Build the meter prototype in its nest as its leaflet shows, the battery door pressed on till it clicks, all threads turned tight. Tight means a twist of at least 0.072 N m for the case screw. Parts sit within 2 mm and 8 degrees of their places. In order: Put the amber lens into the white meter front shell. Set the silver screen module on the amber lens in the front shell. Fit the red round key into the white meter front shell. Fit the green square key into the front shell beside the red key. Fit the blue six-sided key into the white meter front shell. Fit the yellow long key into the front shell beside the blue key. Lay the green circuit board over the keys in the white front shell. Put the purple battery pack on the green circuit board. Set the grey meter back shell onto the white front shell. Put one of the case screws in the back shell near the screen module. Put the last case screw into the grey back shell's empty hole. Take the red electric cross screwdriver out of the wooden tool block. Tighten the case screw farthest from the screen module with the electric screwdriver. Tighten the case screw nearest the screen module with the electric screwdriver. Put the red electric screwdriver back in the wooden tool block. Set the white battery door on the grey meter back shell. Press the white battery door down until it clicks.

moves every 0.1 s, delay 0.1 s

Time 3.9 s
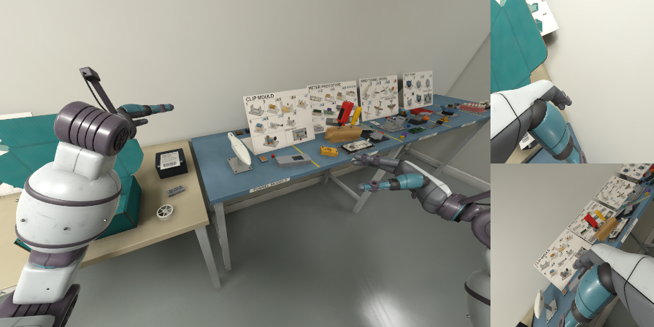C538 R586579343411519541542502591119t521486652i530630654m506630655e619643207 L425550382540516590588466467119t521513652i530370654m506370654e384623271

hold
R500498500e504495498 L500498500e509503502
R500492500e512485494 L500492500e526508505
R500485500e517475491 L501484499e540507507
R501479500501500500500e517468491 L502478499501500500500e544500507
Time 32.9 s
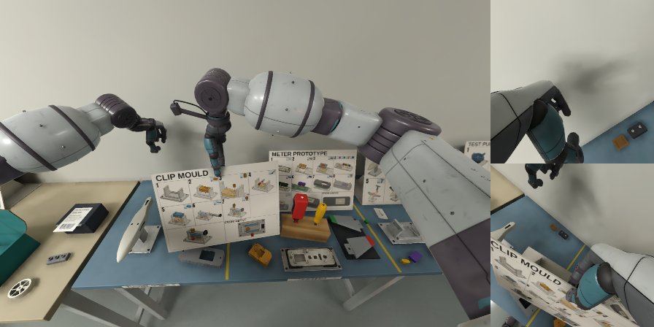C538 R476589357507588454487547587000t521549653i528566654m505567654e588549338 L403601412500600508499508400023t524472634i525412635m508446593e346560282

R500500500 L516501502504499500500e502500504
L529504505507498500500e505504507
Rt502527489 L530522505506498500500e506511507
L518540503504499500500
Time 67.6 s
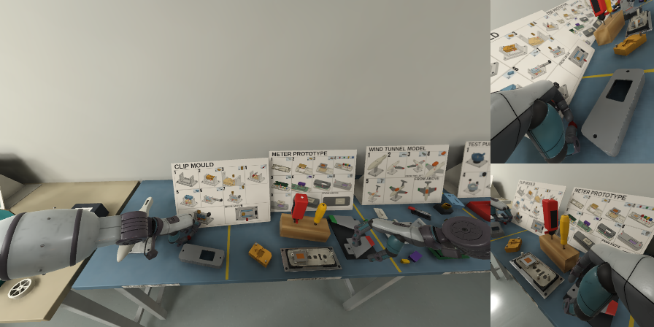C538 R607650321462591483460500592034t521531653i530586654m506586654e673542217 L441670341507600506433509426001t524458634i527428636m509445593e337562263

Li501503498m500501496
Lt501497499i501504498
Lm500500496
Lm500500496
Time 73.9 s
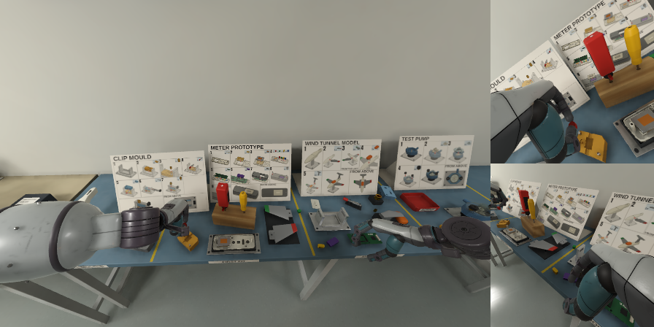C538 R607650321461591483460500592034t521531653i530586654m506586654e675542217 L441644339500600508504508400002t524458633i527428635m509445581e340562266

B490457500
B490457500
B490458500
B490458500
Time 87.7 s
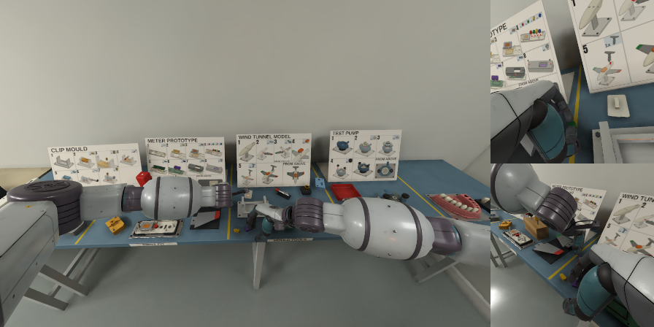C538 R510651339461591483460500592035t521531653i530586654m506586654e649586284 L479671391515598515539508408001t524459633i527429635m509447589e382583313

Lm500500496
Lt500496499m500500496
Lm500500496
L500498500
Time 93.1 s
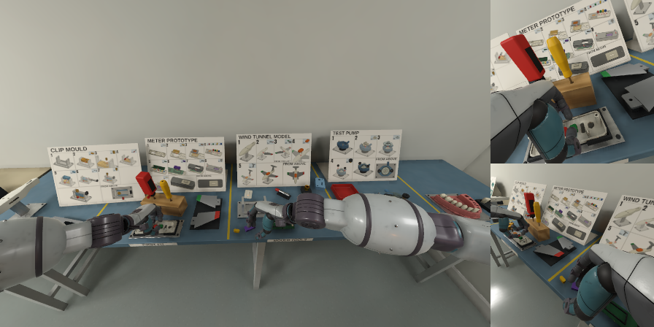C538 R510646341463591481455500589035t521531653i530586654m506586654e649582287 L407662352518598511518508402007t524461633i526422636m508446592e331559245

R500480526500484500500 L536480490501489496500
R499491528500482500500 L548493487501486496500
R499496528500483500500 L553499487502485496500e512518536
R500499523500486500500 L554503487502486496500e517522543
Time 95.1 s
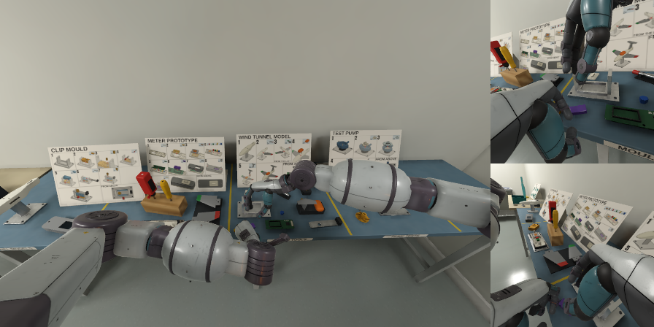C538 R509640355471591470428500570035t521531653i530586654m506586654e643573299 L511667338523593528563508423007t524461633i526422636m508446592e400609310

L554505503501497499500e557517509
L550499515501497499500e552508509
L543494526e543500511
L532488537500499499500e531491513
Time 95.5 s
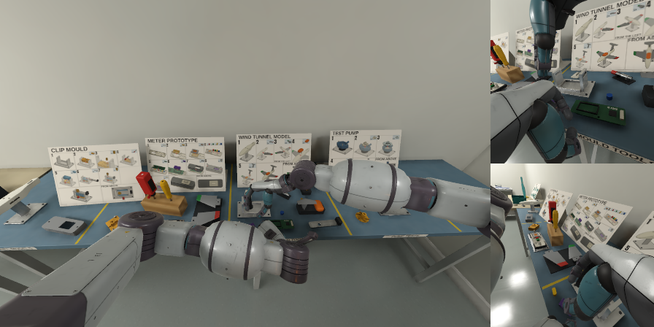C538 R509640355471591470428500570035t521531653i530586654m506586654e643573299 L534668344522593530566509426007t524461633i526422636m508446592e427615316

L523485545e521486514
L516481550e514481514
L512485547500500500500e511483511
L508495536e508490507
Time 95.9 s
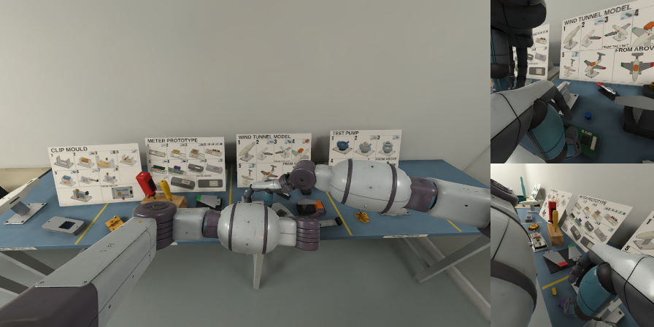C538 R509640355471591470428500570035t521531653i530586654m506586654e643573299 L542662362522593530567508426007t524461633i526422636m508446592e435609321

L505504523e505496503
L501506510
hold
L499499500
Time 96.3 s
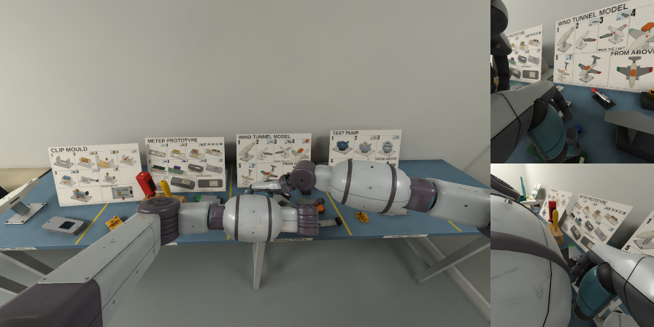C538 R509640355471591470428500570035t521531653i530586654m506586654e643573299 L543663368522593530567508426007t524461633i526422636m508446592e437608322

hold
hold
R498493510
R495485519
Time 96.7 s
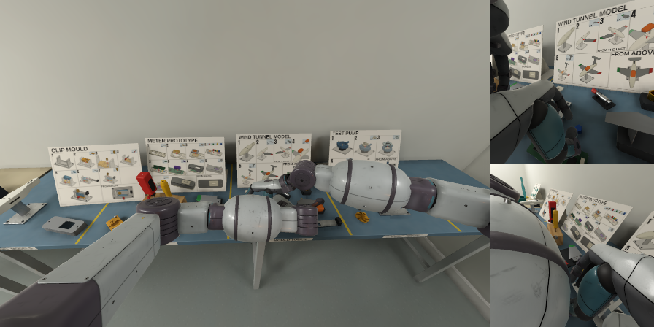C538 R509640355471591470428500570035t521531653i530586654m506586654e643573299 L543663368522593530567508426007t524461633i526422636m508446592e437608322

R494478526
R495474526
R501466523e495485510
R507457520e500480506
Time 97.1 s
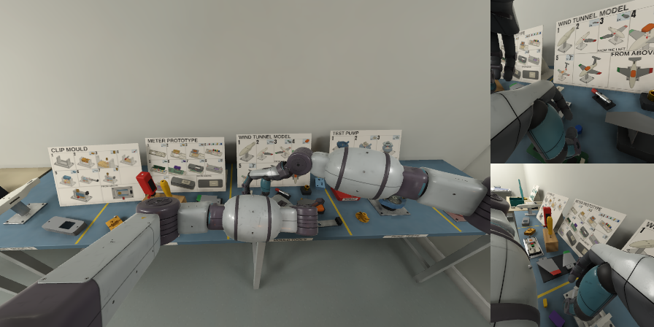C538 R508628366471591470428500570035t521531653i530586654m506586654e640570304 L543663368522593530567508426007t524461633i526422636m508446592e437608322

R511452519e502479503
R513452517e502481502
R516453517e504481500
R522455516e506483497
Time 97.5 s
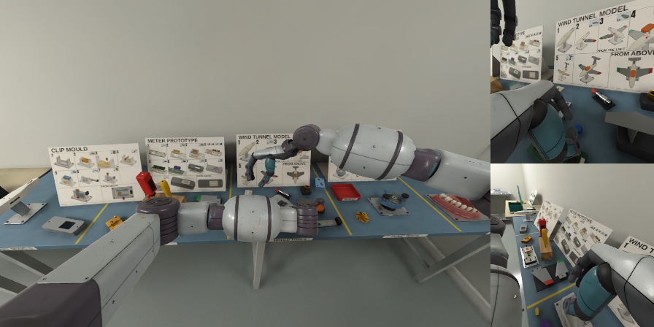C538 R512611373470591470428500570035t521531653i530586654m506586654e640563305 L543663368522593530567508426007t524461633i526422636m508446592e436608322

R533462513e512486489
R543469509e517488482
R551480503e521492475
R555487500e523495471
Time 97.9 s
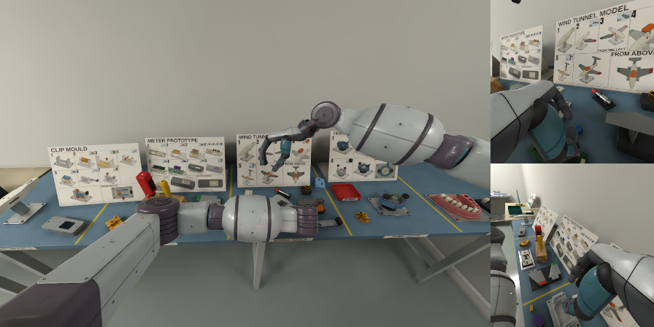C538 R526596377470591470428500570035t521531653i530586654m506586654e645557301 L543663368522593530567508426007t524461633i526422636m508446592e437608322

R558491499e522496470
R557492499e521496470
R557492498e519495471
R557492498 L500501501
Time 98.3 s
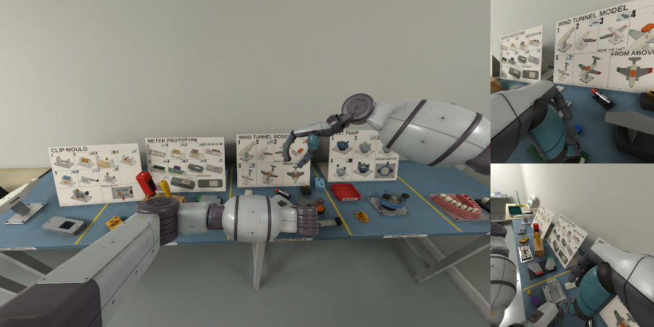C538 R553592376470591470428499570035t521531653i530586654m506586654e656555285 L543663368522593530567508426007t524461633i526422636m508446592e436608322

R557491499 L501504505500503500500
R557492499 L501508509501506500500
R557493499 L500513510501507499500
R555493499e510493479 L500515509500506499500
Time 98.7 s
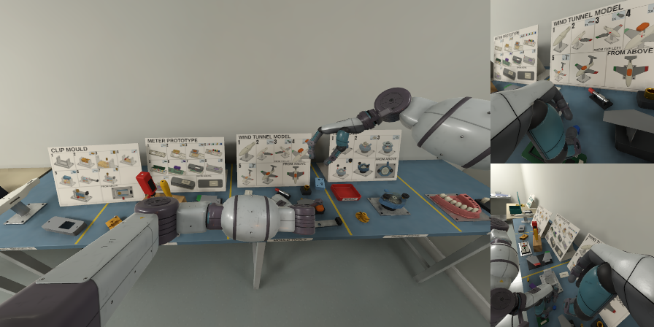C538 R576588376470591470428499570035t521531653i530586654m506586654e662554275 L544666371524592530562509422007t524461633i526422636m508446592e435608322

R545493499 L500515505500504500500
R534494499 L500512502
R519499499 L500508499
L500503500
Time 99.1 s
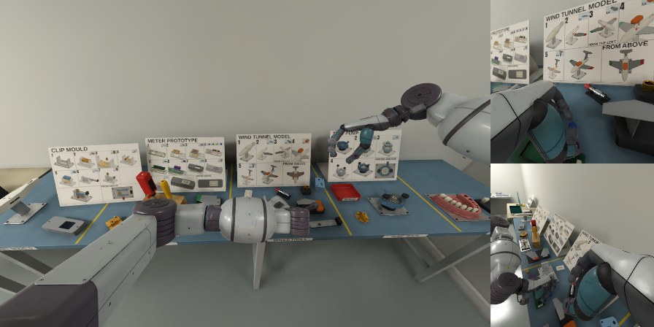C538 R591586375470591470429499570035t521531653i530586654m506586654e664552270 L544671372525592528559508420007t524461633i526422636m508446592e434610321

Lt500501500
Lt499499500i500502500
Lt500495500i501506500
hold
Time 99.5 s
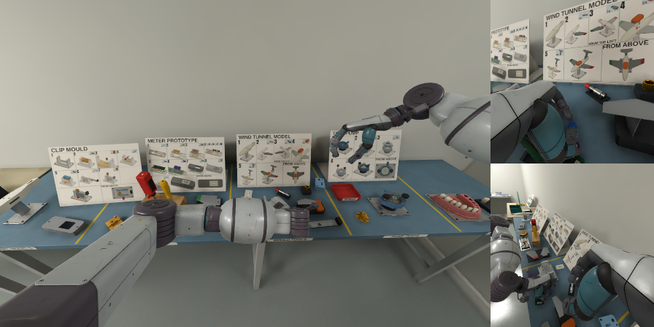C538 R591586375470591470428500570035t521531653i530586654m506586654e664552270 L544671372526592528559508420006t524461633i526423636m508446592e434610321

Li501506500
Lt500501499i500501499
Lt500499498i500503497m500500498
Lt500498498i500503497m501500496
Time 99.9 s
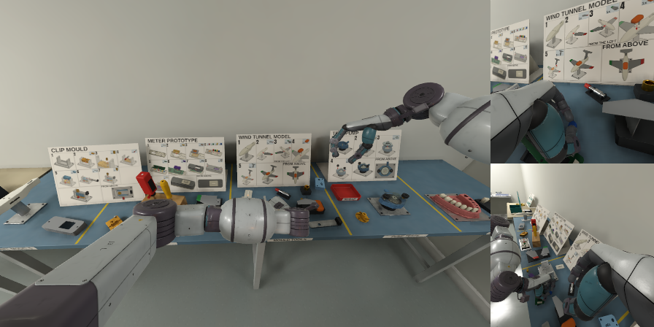C538 R591586375470591470428500570035t521531653i530586654m506586654e664552270 L544671372526592529559508420002t525459633i527427636m508446592e434610321

Li500503499
Lt500498500i500502500m500500496
Lm500500497
Lm500500497
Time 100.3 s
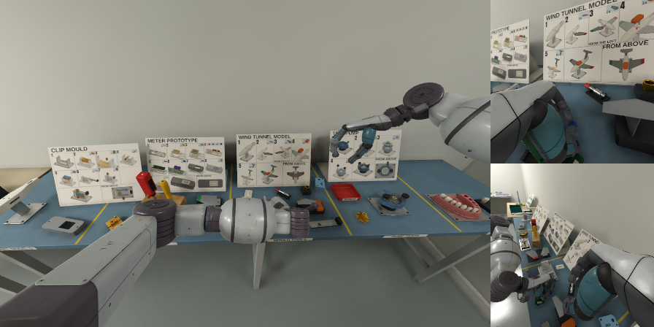C538 R591586375470591470428500570035t521531653i530586654m506586654e664552270 L544671372526592529559508420002t525459633i527427636m509446587e434610321

hold
L500497500t500498499e500496502
L500484500t500497499i501503499m500499499e498491505
L499469500m500499498e496486508
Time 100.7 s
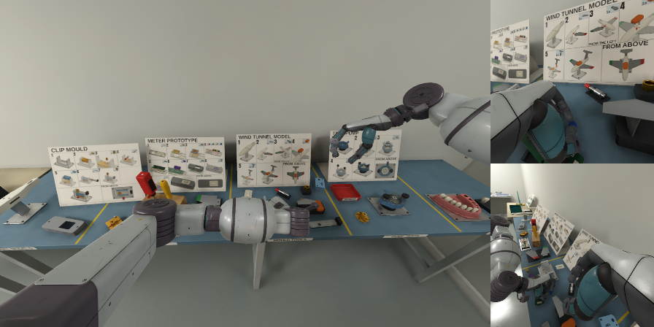C538 R591586375470591470428500570035t521531653i530586654m506586654e664552270 L544668372526592529559509420002t525459633i527427636m509446585e434608322

L496457495m500500499e492483509
L489456490e486483507
L473466488m500500501e471486502
L457480489e457490496
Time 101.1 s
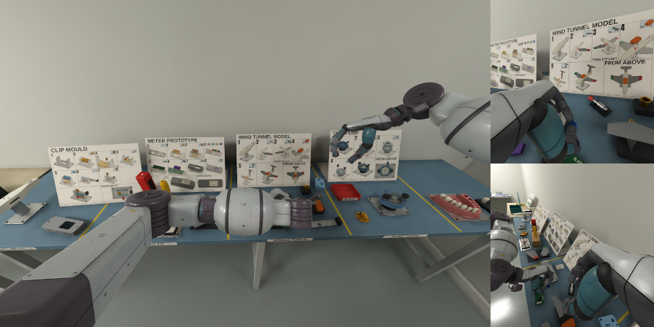C538 R591586375470591470428499570035t521531653i530586654m506586654e664552270 L539652369526592529559509420002t525458633i527427636m509446584e427602324

L447491490e448493491
L444494491i500503498m500500499e445492487
L444495491t500496498i500504498m500500498e445491484
L445495491m500500497e445489481
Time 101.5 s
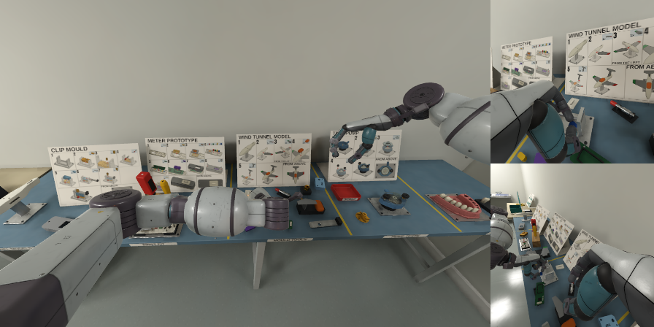C538 R591586375470591470428499570035t521531653i530586654m506586654e664552270 L517649365526592529559509420002t524459633i527427636m509445584e406598319

L445497491e446489479
L444498492e446488476
L444500492m500500499e447488473
L444500493e448486470
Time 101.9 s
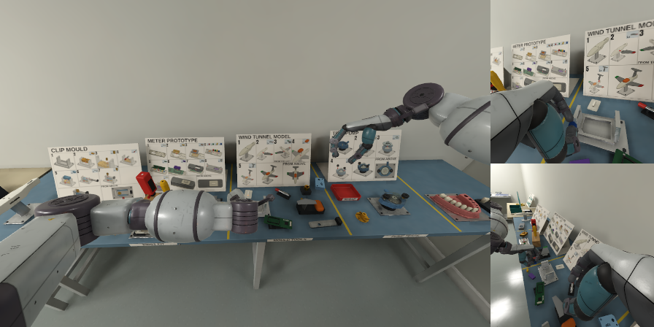C538 R591586375470591470428499570035t521531653i530586654m506586654e664552270 L494647361526592529559509420002t524459633i527427636m509445582e383593309

R500499500 L445502493e450485466
L445504493e451484463
L445505494t500497499i500503499m500500502e453483461
L444507494e455483459
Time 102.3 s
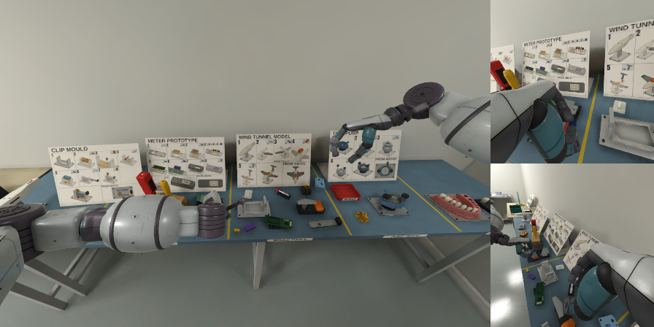C538 R591586376470591470428499570035t521531653i530586654m506586654e664552270 L475648359526592529559509420002t524459633i527427636m509445581e368589299

L444507495m500500503e458482457
L445506494e461481455
L445507494e464480454
L444507494e467479454
